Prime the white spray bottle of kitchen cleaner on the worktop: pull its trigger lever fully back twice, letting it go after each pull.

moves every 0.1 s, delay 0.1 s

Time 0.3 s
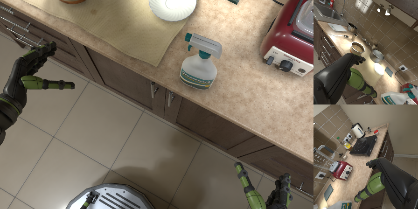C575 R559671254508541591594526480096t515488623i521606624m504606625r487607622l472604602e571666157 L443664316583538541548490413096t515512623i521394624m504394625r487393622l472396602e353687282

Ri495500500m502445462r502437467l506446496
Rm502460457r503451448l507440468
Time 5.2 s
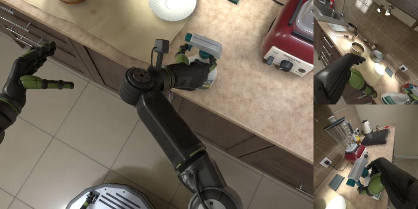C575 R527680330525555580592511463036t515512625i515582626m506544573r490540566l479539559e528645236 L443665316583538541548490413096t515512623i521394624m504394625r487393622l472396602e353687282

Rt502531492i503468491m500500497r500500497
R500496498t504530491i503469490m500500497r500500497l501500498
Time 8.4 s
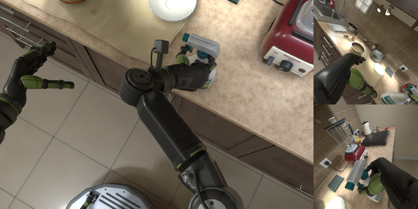C575 R527680330526555579593509463030t515513625i515573625m506544571r490540563l479540557e528645236 L443665316583538541548490413096t515512623i521394624m504394625r487393622l472396602e353687282

R500495497500500499500t503529493i504468489m500500497r500500497l500500498
Rt504528493m500500497r500500497l500500498
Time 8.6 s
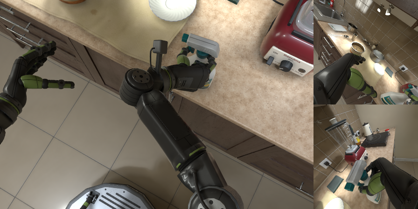C575 R528680330527555579593507463026t513516624i517570625m506544569r490540561l479540556e528645236 L443665316583538541548490413096t515512623i521394624m504394625r487393622l472396602e353687282

Rt507528494m500500497l500501498
Rt508528493i505471489m500500497r500501497l500501498
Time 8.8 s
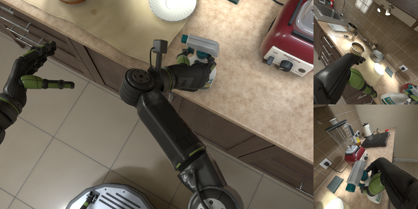C575 R528680329527555579593507463025t511517624i514569625m506544567r490540560l479540555e528645236 L443665316583538541548490413096t515512623i521394624m504394625r487393622l472396602e353687282

hold
R501497498t504518497i503482495r500500499
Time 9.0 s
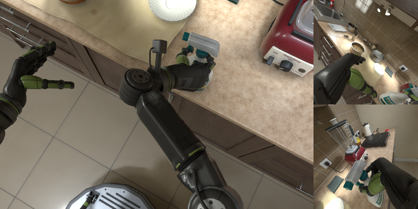C575 R527680329527555579593507463026t513516624i514569625m506544565r490541558l479541553e528645236 L443665316583538541548490413096t515512623i521394624m504394625r487393622l472396602e353687282

Rt501503500i501497500m500500501r500499501l500500501
Rt499498500i500502500
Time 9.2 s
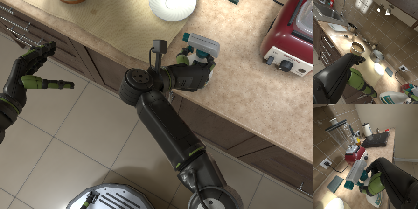C575 R528680330527555579593507463026t514516624i514569625m506544564r491541557l479541553e528645236 L443665316583538541548490413096t515512623i521394624m504394625r487393622l472396602e353687282

R499497497501500501500t500496500i500503500r500500501
R499498497501500502500t501497500i501505500m500500502r500500502l500499501
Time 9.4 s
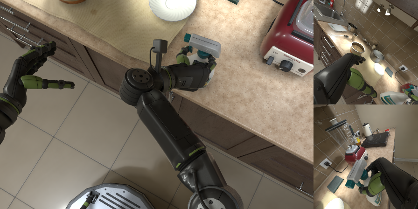C575 R528680330527555579593507463034t512511624i514575626m506544565r491540558l478541553e528645236 L443665316583538541548490413096t515512623i521394624m504394625r487393622l472396602e353687282

R500498498501500503500t502488499i501517499m500500505l500500502
R499499499501500504500t504480498i503526498m500500506r500500502l500500502
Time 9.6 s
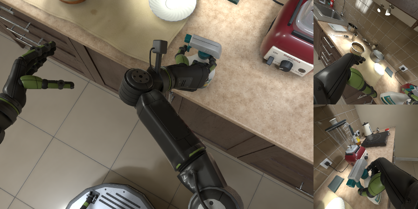C575 R527679330526555579593509463040t512507624i513579626m506544566r491540559l478540554e528645236 L443664316583538541548490413096t515512623i521394624m504394625r487393622l472396602e353687282

R499500499502500505500t504481498i502520499m500500506r500500502l500500502
R498499497502500505500t503491499i501506500
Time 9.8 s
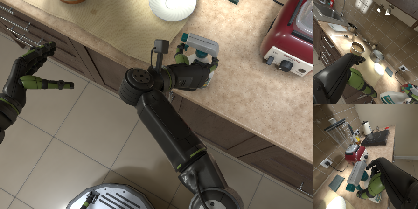C575 R527679330525555580592512464058t514496624i515594625m506544570r491540560l478540555e528645236 L443664316583538541548490413096t515512623i521394624m504394625r487393622l472396602e353687282

R497495490t500497500i500503499m500500502r500500502l500500502
R495489482t499501500m500500501r500500502
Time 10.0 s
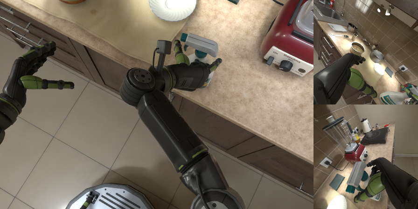C575 R526679330523554581592516464072t516486622i516603625m506544573r491540562l478540556e529645235 L443664316583538541548490413096t515512623i521394624m504394625r487393622l472396602e353687282

R493482473l500500502
R491477466t499502501r499500503l501499502
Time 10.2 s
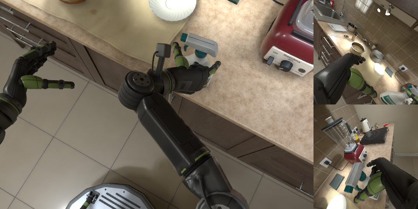C575 R525677326522554581592516464073t516486622i516604624m506544574r491540563l478540557e531643234 L443665316583538541548490413096t515512623i521394624m504394625r487393622l472396602e353687282

R490475463
R491477465
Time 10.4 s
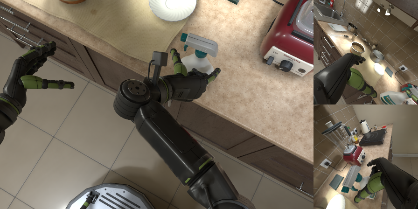C575 R523672319522554581592516464073t515487622i516605624m506544574r490540564l478540559e534640230 L443665316583538541548490413096t515512623i521394624m504394625r487393622l472396602e353687282

R493482473
R496488482
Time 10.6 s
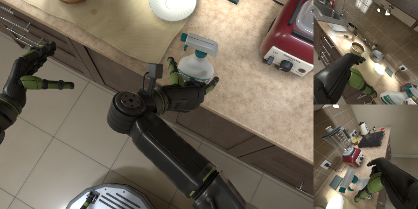C575 R521667312522554581592516464072t515488623i516605623m506544574r490540566l479539559e537636227 L443664316583538541548490413096t515512623i521394624m504394625r487393622l472396602e353687282

hold
R500498497
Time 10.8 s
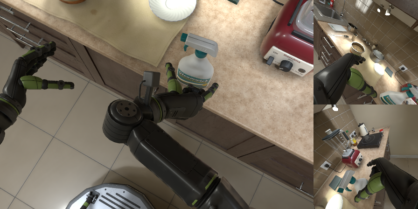C575 R520665308522554581592516464072t515488623i516605623m506544574r490540566l479539559e538634225 L443664316583538541548490413096t515512623i521394624m504394625r487393622l472396602e353687282

hold
hold
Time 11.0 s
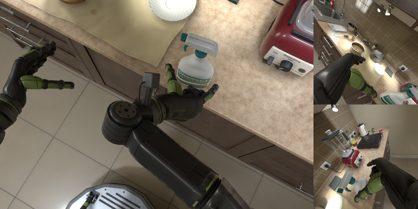C575 R520664308522554581592516464072t515488623i516605623m506544574r490540566l479539559e538634225 L443665316583538541548490413096t515512623i521394624m504394625r487393622l472396602e353687282

hold
hold
R500500499
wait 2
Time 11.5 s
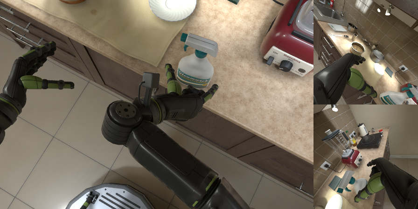C575 R520665308522554581592516464072t515488623i516605623m506544574r490540566l479539559e538634225 L443664316583538541548490413096t515512623i521394624m504394625r487393622l472396602e353687282

hold
hold
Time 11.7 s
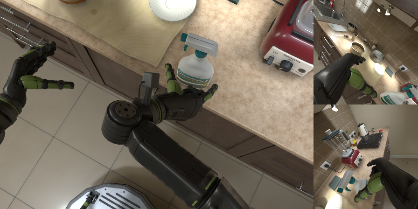C575 R520665308522554581592516464072t515488623i516605623m506544574r490540566l479539559e538634225 L443665316583538541548490413096t515512623i521394624m504394625r487393622l472396602e353687282

hold
hold
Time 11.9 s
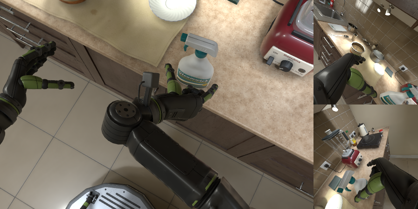C575 R520665308522554581592516464072t515488623i516605623m506544574r490540566l479539559e538634225 L443665316583538541548490413096t515512623i521394624m504394625r487393622l472396602e353687282

hold
hold
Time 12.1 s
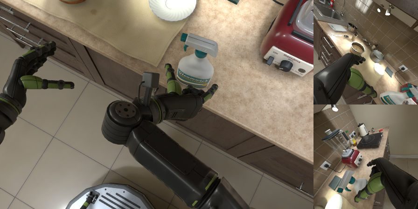C575 R520665308522554581592516464072t515488623i516605623m506544574r490540566l479539559e538634225 L443664316583538541548490413096t515512623i521394624m504394625r487393622l472396602e353687282

hold
hold
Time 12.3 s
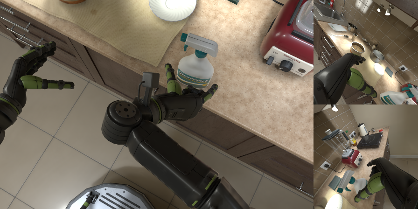C575 R520665308522554581592516464072t515488623i516605623m506544574r490540566l479539559e538634225 L443664316583538541548490413096t515512623i521394624m504394625r487393622l472396602e353687282

hold
hold
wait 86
done
